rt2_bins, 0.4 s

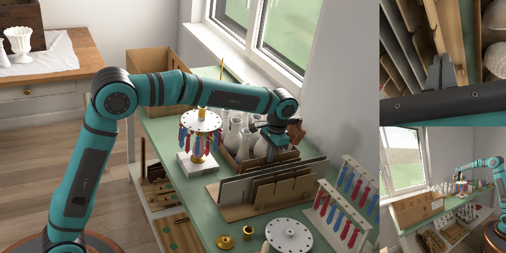R 776 -182 120, 0 0 -100, 17 99 0, 2. Base. Camera -89 -940 962, 47 69 -55, 85 -52 6

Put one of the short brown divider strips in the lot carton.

0 129 130 203 128 128 128 255 128 128 128
